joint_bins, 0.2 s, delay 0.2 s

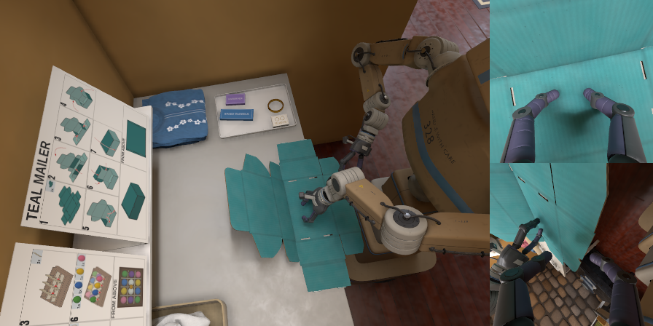R joints 30 52 -97 133 25 -37 -116, 284 -86 839, 54 64 -54, -70 0 -71, 60, tips 0 -39 146, 0 38 147. L joints 88 -8 -113 71 -59 -17 -111, 469 14 819, 38 -7 -92, -18 -98 0, 38, tips 0 28 146, 0 -27 147. Torso joints 493. Base. Camera 648 360 1942, 1 -46 -89, -99 14 -9

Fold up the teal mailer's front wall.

141 126 126 118 116 132 146 152 128 128 128 128 128 128 128 128 128 128 128 128 128 73 128 128 128 128 128 128 128 128 128 128
